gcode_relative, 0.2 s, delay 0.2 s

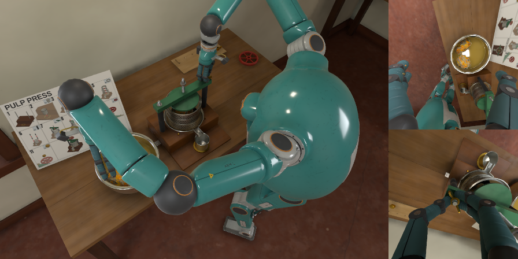R 376 -101 266, 0 2 -100, 8 100 2, 7, tips 0 -11 144, 12 10 146, -12 15 146. L 498 405 392, 0 0 -100, 71 -70 0, 126, tips 0 88 137, 12 -87 139, -12 -87 139. Base. Camera 108 682 1104, 21 -52 -83, -92 -40 2

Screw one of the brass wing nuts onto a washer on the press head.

T1 G91 G1 X-0.2 Y0.6 Z0.0 A0.0 B0.2 C-16.7 S0.0
